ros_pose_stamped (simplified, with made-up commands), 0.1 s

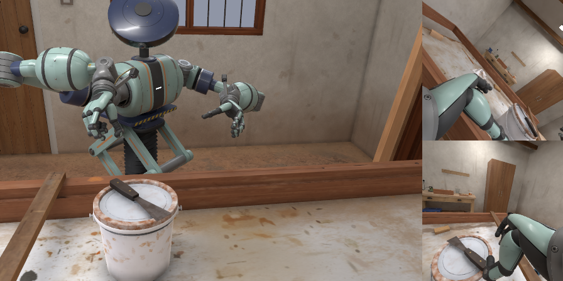R 428 -528 308, 51 -12 -85, 20 -95 25, 29, tips 16 16 107, 16 78 107, 6 44 74, -10 40 66. L 504 -142 261, -9 -98 -19, -99 8 7, 96, tips 15 12 123, 21 -106 124, 4 -107 125, -13 -107 122. Camera 1117 -1126 719, -50 76 -41, 83 56 4
right_pose: {position: {x: 0.4276, y: -0.5278, z: 0.3075}, orientation: {x: 0.953, y: 0.129, z: 0.255, w: 0.095}}
right_gripper: {position: 0.0295}
right_thumb: {thumb_x: 0.0155, thumb_y: 0.0163, thumb_z: 0.1068}
right_index: {index_x: 0.0159, index_y: 0.0778, index_z: 0.1074}
right_middle: {middle_x: 0.0064, middle_y: 0.0438, middle_z: 0.0741}
right_ring: {ring_x: -0.0098, ring_y: 0.0404, ring_z: 0.0658}
left_pose: {position: {x: 0.5041, y: -0.1424, z: 0.2607}, orientation: {x: 0.539, y: -0.550, z: 0.414, w: 0.486}}
left_gripper: {position: 0.0960}
left_thumb: {thumb_x: 0.0151, thumb_y: 0.0123, thumb_z: 0.1230}
left_index: {index_x: 0.0211, index_y: -0.1058, index_z: 0.1242}
left_middle: {middle_x: 0.0042, middle_y: -0.1066, middle_z: 0.1249}
left_ring: {ring_x: -0.0126, ring_y: -0.1069, ring_z: 0.1215}

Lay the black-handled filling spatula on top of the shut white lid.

finished: true
